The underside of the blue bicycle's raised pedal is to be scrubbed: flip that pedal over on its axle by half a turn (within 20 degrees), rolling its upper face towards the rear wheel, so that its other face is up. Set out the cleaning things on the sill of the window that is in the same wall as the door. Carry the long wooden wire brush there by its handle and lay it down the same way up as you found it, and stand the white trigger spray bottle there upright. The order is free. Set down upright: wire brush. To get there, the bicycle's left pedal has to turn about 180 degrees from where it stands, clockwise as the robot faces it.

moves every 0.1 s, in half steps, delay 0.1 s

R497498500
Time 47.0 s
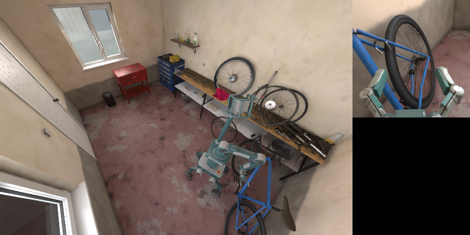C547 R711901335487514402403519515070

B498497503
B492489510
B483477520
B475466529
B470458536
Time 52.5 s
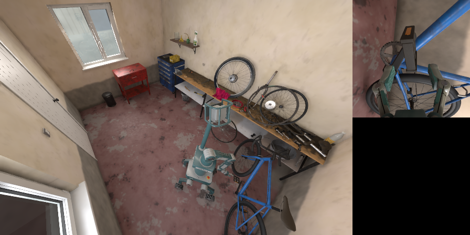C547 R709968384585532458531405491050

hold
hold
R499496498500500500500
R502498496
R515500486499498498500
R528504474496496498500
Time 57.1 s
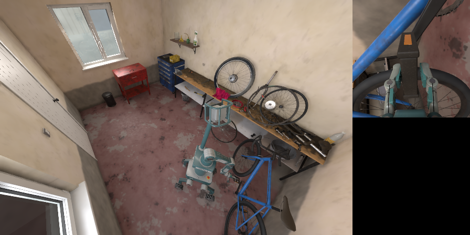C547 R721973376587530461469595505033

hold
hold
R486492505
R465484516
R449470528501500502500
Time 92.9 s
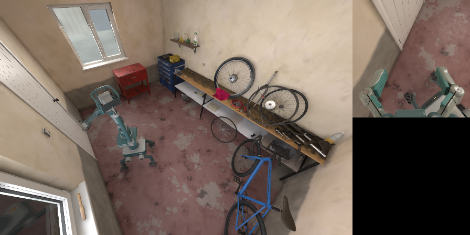C547 R204810490440574530544500590070

B479434429
B478433428
B477433427
B477432426
B477432426
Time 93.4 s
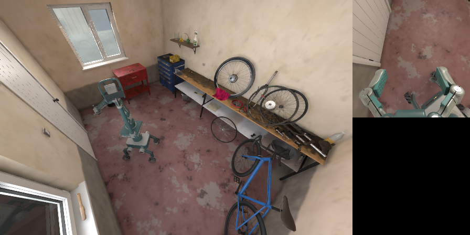C547 R214810561450574545567500574070

B478432426
B478433427
B479436430
B480439433
B481441436
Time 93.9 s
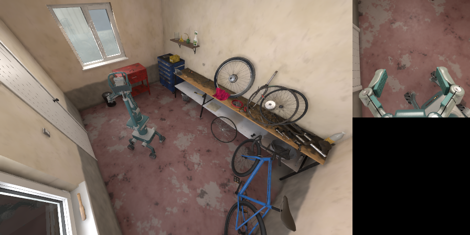C547 R247810632466575557586500551070

B482443439
B483447444
B485451448
B487457453
B488462458
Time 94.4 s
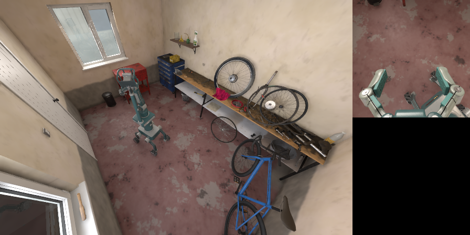C547 R278810671478575563594500533070

B490468465
B492473471
B495479477
B496485484
B498491490
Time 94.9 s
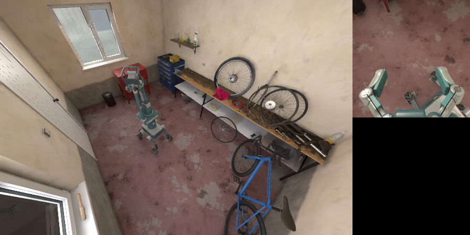C547 R300810690485574565598500522070

B500496495
B504496494
B509491486
B516484475
B522477465
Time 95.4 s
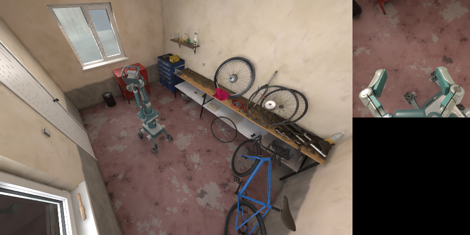C547 R305810700489574566599500517070

B527471457
B531466449
B535463442
B538459435
B541456429
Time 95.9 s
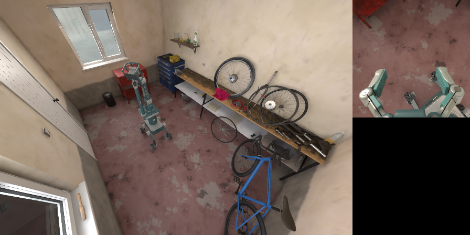C547 R327810740502574567600500496070

B543453426
B545450422
B546448420
B546448419
B546448420
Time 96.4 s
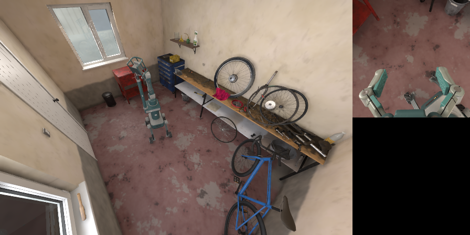C547 R372810788522574563594500467070

B545450423
B544452425
B541455429
B538459434
B534463440
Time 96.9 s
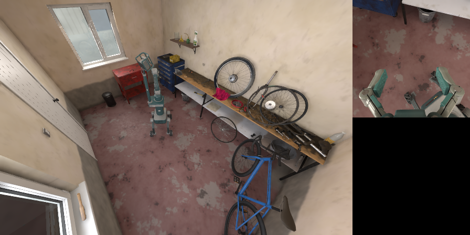C547 R421810818537574555583500444070

B531467448
B526472456
B522477463
B516484473
B510490483
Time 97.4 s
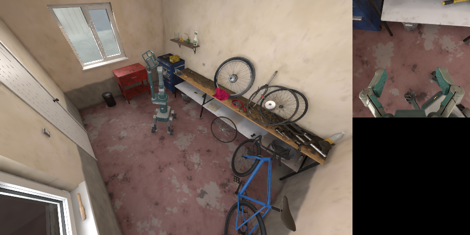C547 R459810830546575548572500431070

B505496492
B505500496
B513504493
B525506487
B537508481
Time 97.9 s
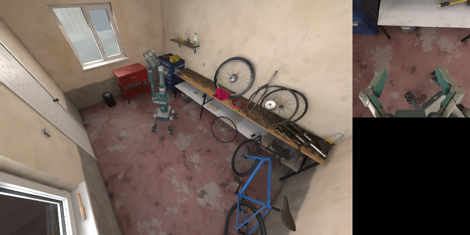C547 R465810836548574546569500428070

B546509475
B552511471
B558512468
B562513465
B564514464
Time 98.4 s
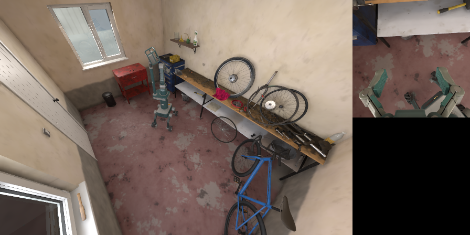C547 R478810862553574540560500420070

B564514464
B562513466
B557512468
B551511471
B543510476
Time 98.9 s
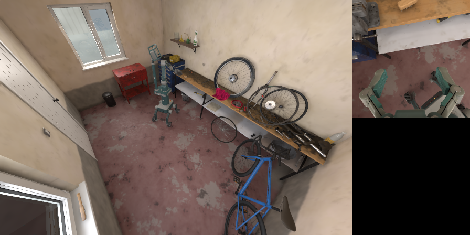C547 R496810889558574533550500413070

B533508481
B523505487
B512503493
hold
hold
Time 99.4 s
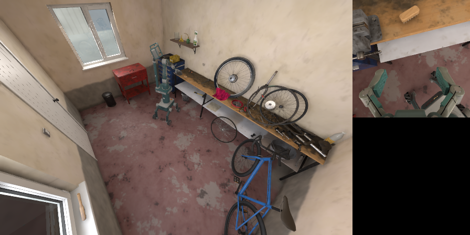C547 R503810898559574531546500411070

hold
hold
hold
B502500499
B509501495
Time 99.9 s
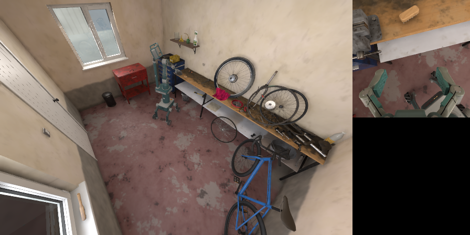C547 R503810897559574531546500411070

B519503489
B529505483
B538507477
B546507472
B553508468
